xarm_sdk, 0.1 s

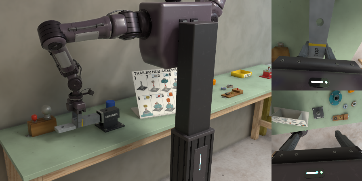R 356 -498 539, 0 0 -100, 0 -100 0, 110. L 298 387 69, 0 3 -100, -100 -7 0, 40. Base. Camera -933 838 658, 80 -52 -31, -55 -84 0
right.set_servo_cartesian([356.0, -498.5, 539.4, 180.0, 0.2, 0.0])
right.set_gripper_position(850)
left.set_servo_cartesian([297.7, 386.6, 68.5, -179.9, 1.5, -86.1])
left.set_gripper_position(310)
base.move(0.0, 0.0, 0.0)

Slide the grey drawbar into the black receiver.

right.set_servo_cartesian([355.4, -498.9, 539.4, 180.0, 0.1, 0.0])
left.set_servo_cartesian([298.4, 381.4, 72.8, -179.9, 1.0, -86.1])
left.set_gripper_position(233)
base.move(-0.1, 0.0, 0.0)
